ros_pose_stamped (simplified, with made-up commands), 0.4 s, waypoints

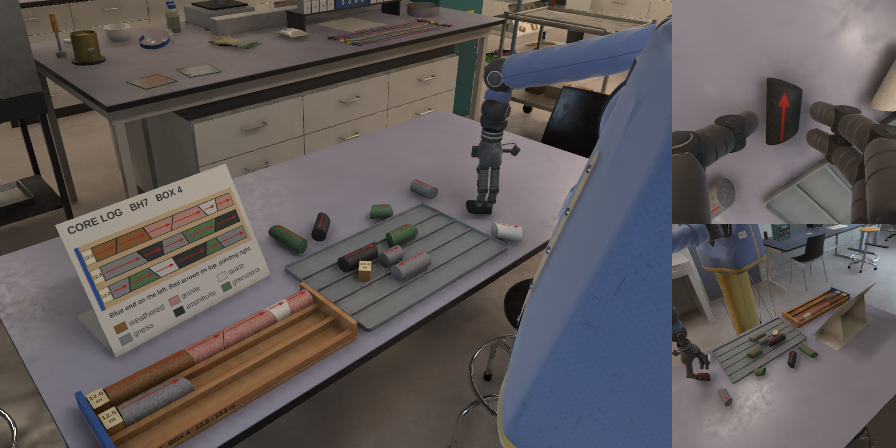R 460 -884 65, 0 -1 -100, -42 91 -1, 48, tips 0 -36 176, 15 34 178, -15 35 178. Base. Camera 102 650 857, 42 -75 -51, -87 -49 0
pose: {position: {x: 0.4597, y: -0.8840, z: 0.0653}, orientation: {x: 0.218, y: -0.976, z: 0.003, w: 0.000}}
gripper: {position: 0.0481}
thumb: {thumb_x: 0.0000, thumb_y: -0.0361, thumb_z: 0.1762}
index: {index_x: 0.0152, index_y: 0.0345, index_z: 0.1778}
middle: {middle_x: -0.0152, middle_y: 0.0346, middle_z: 0.1781}
base: {forward: 0.0000, left: 0.0000, turn_left: 0.000}

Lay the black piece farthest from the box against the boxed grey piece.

pose: {position: {x: 0.4604, y: -0.8848, z: 0.0306}, orientation: {x: 0.215, y: -0.977, z: -0.002, w: 0.001}}
gripper: {position: 0.0485}
thumb: {thumb_x: 0.0000, thumb_y: -0.0366, thumb_z: 0.1762}
index: {index_x: 0.0152, index_y: 0.0341, index_z: 0.1778}
middle: {middle_x: -0.0152, middle_y: 0.0343, middle_z: 0.1780}
